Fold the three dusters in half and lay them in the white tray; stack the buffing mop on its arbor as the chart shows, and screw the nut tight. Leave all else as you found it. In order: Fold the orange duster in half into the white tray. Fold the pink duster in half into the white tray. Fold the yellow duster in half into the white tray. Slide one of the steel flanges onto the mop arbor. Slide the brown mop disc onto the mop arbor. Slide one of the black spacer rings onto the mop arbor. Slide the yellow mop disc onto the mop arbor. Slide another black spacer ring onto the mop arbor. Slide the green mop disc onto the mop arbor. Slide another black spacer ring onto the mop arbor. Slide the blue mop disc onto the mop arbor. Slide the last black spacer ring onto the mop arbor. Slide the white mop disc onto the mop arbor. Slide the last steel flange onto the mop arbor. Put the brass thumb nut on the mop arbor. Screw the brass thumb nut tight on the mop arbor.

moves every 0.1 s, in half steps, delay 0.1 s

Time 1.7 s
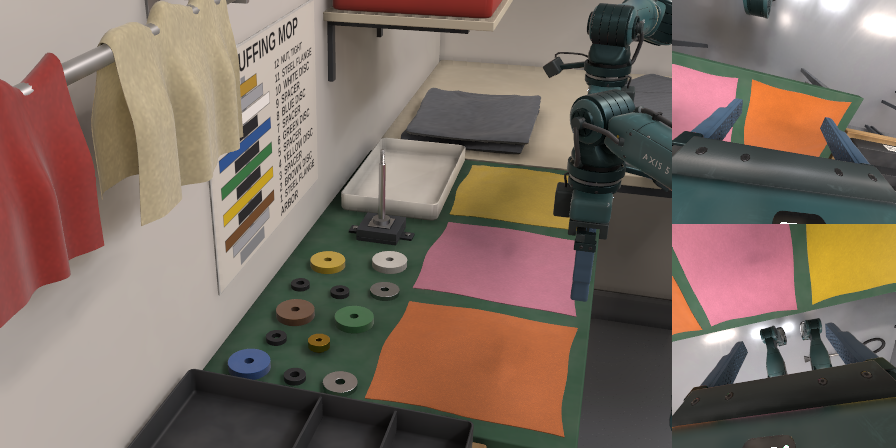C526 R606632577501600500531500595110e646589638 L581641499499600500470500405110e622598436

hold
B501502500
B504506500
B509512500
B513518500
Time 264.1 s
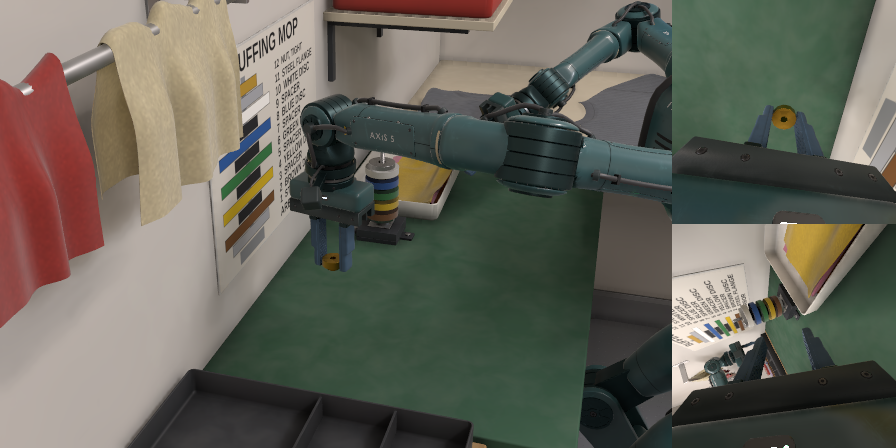C526 R558647614424547456540588523050e654605687 L500649525500600500414500550031e558590476

L520464578
L520466580
L520470580e495480556
L520472578e499480557
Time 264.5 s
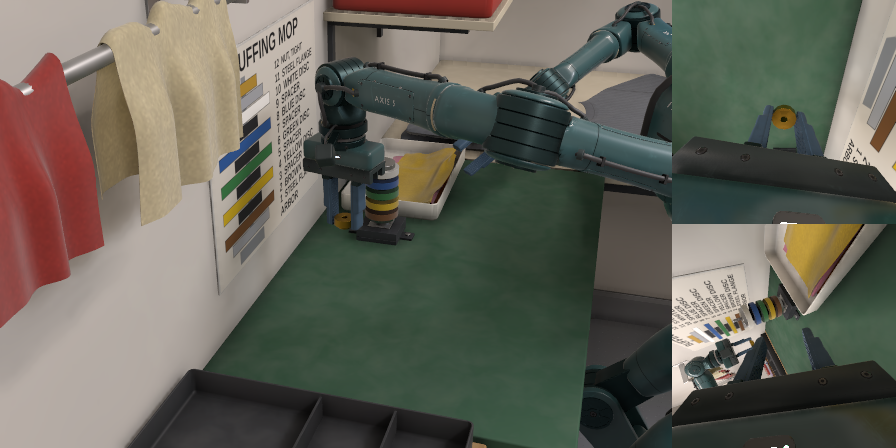C526 R558647614424547456540588523050e654605687 L504641543500600500414500550031e557586487

L519474574e500486555
L519476572e502490555
L516478565500500502500
L515482559
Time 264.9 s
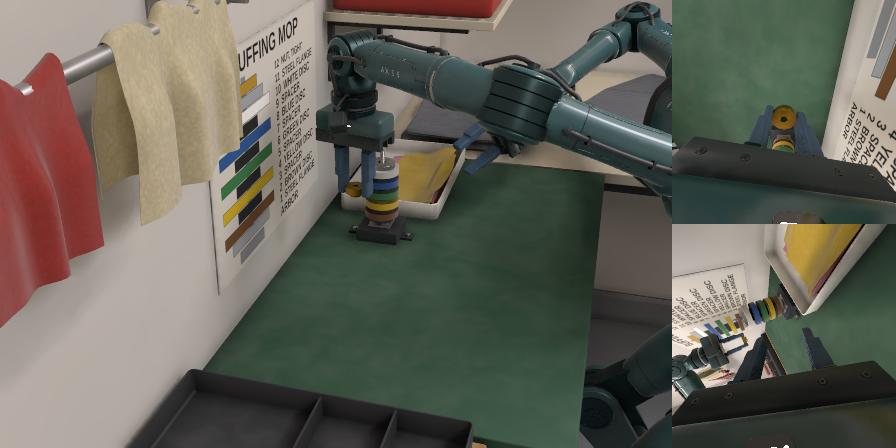C526 R558647614424547456540588523050e654605687 L509636559500600500414500550031e556582499

L514486555
L514488553
L512488552
L512490550
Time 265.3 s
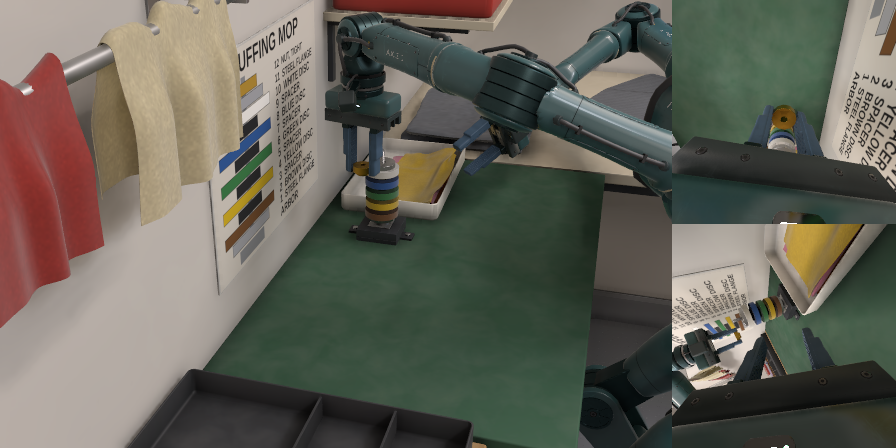C526 R558647614424547456540588523050e654606687 L512632571500600500414500550031e557582509

L511492548e509498548
L509492544e511498546
L508492538e510500540
L508496530
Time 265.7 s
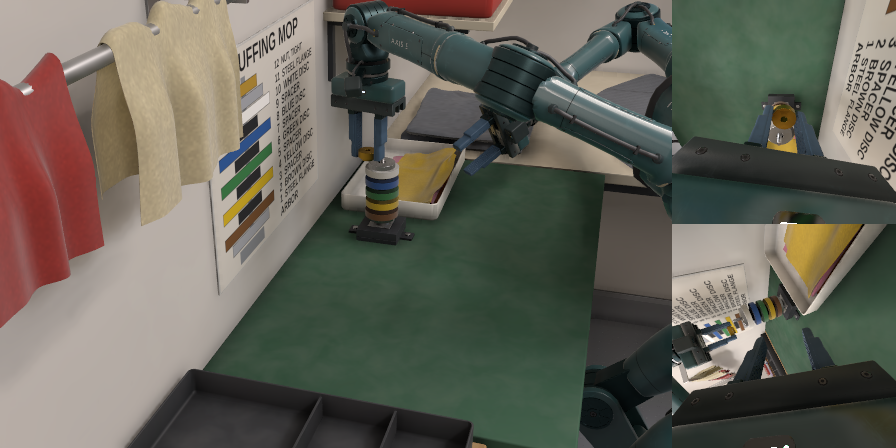C526 R558648614424547456540588523050e654605687 L514631581500600500414500550031e559582520

L507500521
L506500515
L501498508
hold
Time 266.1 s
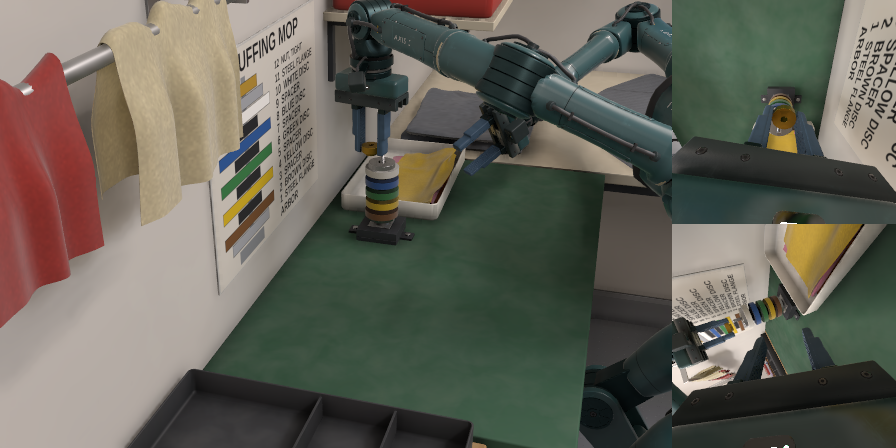C526 R558647614424547456540588523050e654605687 L515631585500600500414500550031e560583525

L500500500
hold
hold
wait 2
L501500504500484500500
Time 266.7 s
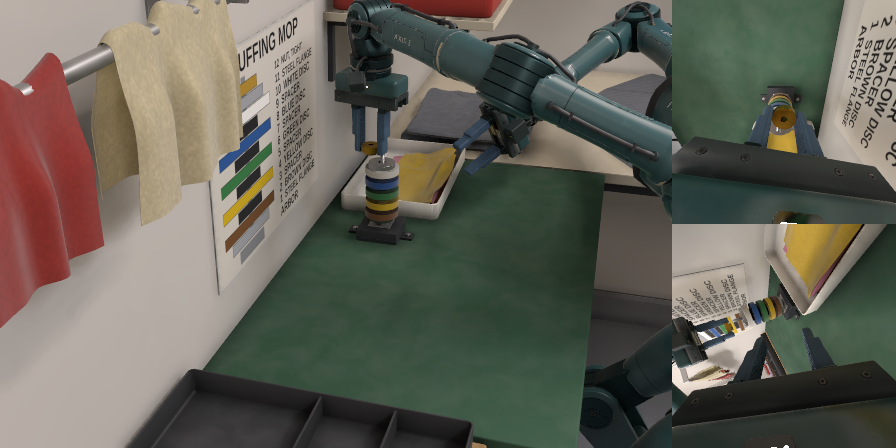C526 R558647614424547456540588523050e654605687 L515631585500600500414500550031e560583525

L505500507500468500500
L507500509500462500500
L505500509500464500500
L505500507500464500500
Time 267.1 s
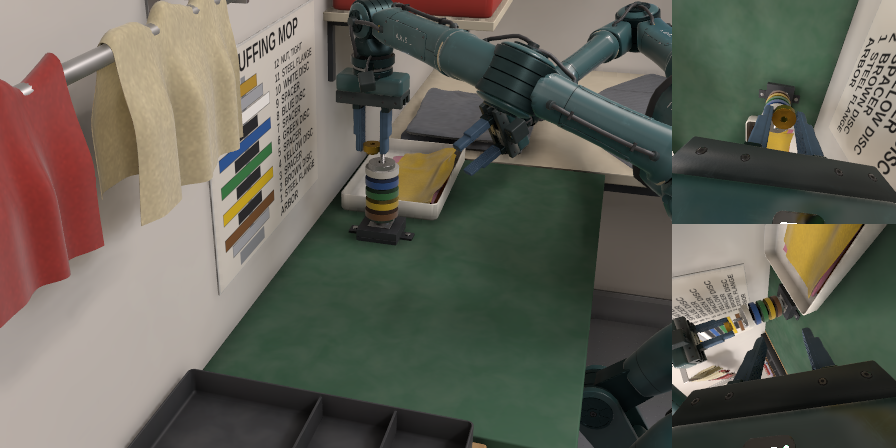C526 R558647614424547456540588523050e654605687 L516631586500600500406500533031e561583526

L505500507500462500500
L505500507500462500500e505492509
L505500507500464500500
L503500507500464500500
